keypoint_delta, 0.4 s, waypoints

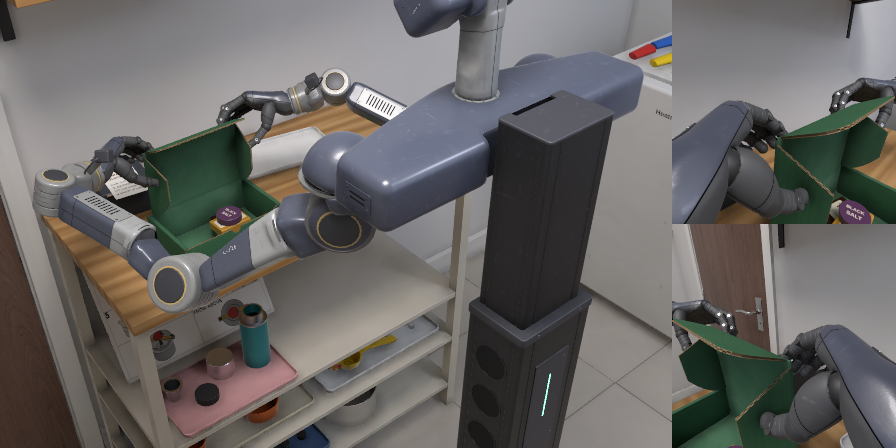R -229 794 1452, -58 61 -53, -81 -43 40, 56, tips 15 11 124, 21 82 125, 4 82 125, -12 83 121, -28 84 109. L -385 793 1326, 65 61 46, 22 43 -87, 56, tips 15 -11 125, 21 -81 125, 4 -81 125, -12 -83 122, -27 -84 109. Base. Camera 994, -1 58 82, 100 2 0

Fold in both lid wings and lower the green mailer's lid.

R504508492495497501503500498t502502500i500500500m500500500r500501500l500500500 L505508494499499503501503495t502497500i500499500r500499500 B500500500
